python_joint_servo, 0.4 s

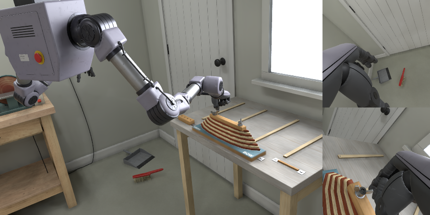R joints 1 33 93 38 -47 -6, 523 -452 130, 17 2 -98, 98 11 17, 0, tips 21 44 80, 21 48 125, 5 43 75, -11 40 66, -27 38 60. L joints 4 31 130 26 -92 19, 460 354 294, 1 0 -100, -100 1 -1, 96, tips 15 12 123, 26 -105 124, 5 -106 125, -16 -106 122, -39 -100 104. Torso joints 657. Base. Camera -665 -887 661, 78 51 -36, 50 -86 -13
right.servo_j([0.020, 0.585, 1.628, 0.667, -0.822, -0.113])
right.gripper.move(0.000)
right.move_thumb(0.021, 0.044, 0.080)
right.move_index(0.021, 0.048, 0.125)
right.move_middle(0.005, 0.043, 0.075)
right.move_ring(-0.011, 0.040, 0.066)
right.move_little(-0.027, 0.038, 0.060)
left.servo_j([0.073, 0.543, 2.265, 0.453, -1.605, 0.325])
left.gripper.move(0.096)
left.move_thumb(0.015, 0.012, 0.123)
left.move_index(0.026, -0.105, 0.124)
left.move_middle(0.005, -0.106, 0.125)
left.move_ring(-0.016, -0.106, 0.122)
left.move_little(-0.039, -0.100, 0.104)
torso.move(0.657)
base.move(0.000, 0.000, 0.000)

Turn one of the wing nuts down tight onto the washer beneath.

right.servo_j([-0.081, 0.625, 1.713, 0.653, -0.787, -0.044])
right.move_thumb(0.021, 0.044, 0.081)
right.move_index(0.020, 0.042, 0.122)
right.move_ring(-0.011, 0.040, 0.067)
right.move_little(-0.027, 0.038, 0.059)
left.servo_j([0.072, 0.545, 2.265, 0.454, -1.604, 0.326])
left.move_little(-0.040, -0.100, 0.104)
